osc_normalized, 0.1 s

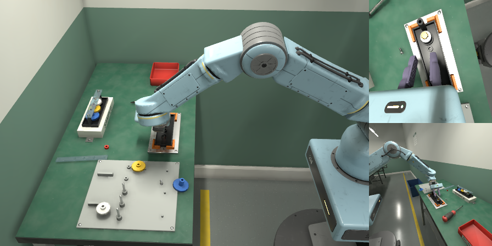R 654 -127 45, -8 -65 -75, -99 12 0, 27. Base. Camera 555 698 741, 3 -76 -65, -100 -4 0

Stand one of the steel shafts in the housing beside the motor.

[0.043, 0.134, 0.013, 0.095, -0.001, 0.121, 0.55, 0.000, 0.000, 0.000]
